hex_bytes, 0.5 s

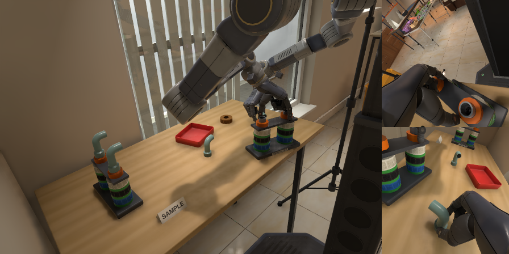R 258 505 977, 19 93 -31, -86 0 -52, 9, tips 15 30 124, 16 62 126, 7 45 64, -10 42 57, -21 41 52. L 263 401 794, 0 100 0, -99 0 16, 56, tips 15 -1 125, 17 -99 125, 6 -44 74, -10 -40 66, -21 -39 59. Base. Camera 534, -4 46 89, 100 9 0

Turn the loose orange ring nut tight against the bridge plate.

7FA803800800800800FFF8008008008008008008008008008008008008008008006528BF80180080080077B8008008007FF8247FF800800800800800800800800800800800800
